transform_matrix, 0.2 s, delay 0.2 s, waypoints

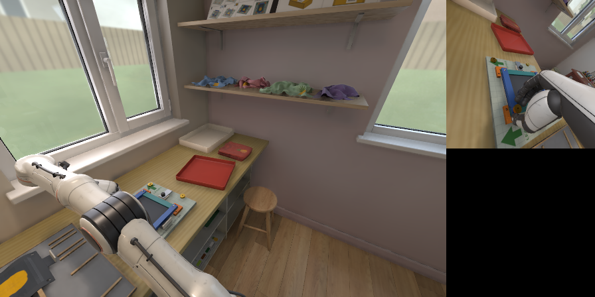R 705 98 867, -1 0 -100, -38 -93 0, 30, tips 21 41 177, 34 92 178, 8 92 177, -14 57 94, -30 55 84. Base. Camera 9 96 1452, 64 -59 -49, -68 -73 0
matrix: 0.926 -0.379 -0.007 0.705 -0.379 -0.926 -0.001 0.098 -0.006 0.003 -1.000 0.867; gripper: 0.030; thumb: 0.021 0.041 0.177; index: 0.034 0.092 0.178; middle: 0.008 0.092 0.177; ring: -0.014 0.057 0.094; little: -0.030 0.055 0.084
base: 0.000 0.000 0.000

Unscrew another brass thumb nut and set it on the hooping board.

matrix: 0.926 -0.378 -0.007 0.705 -0.378 -0.926 -0.001 0.099 -0.007 0.004 -1.000 0.867; gripper: 0.018; thumb: 0.021 0.044 0.177; index: 0.034 0.086 0.178; middle: 0.009 0.083 0.177; ring: -0.014 0.057 0.093
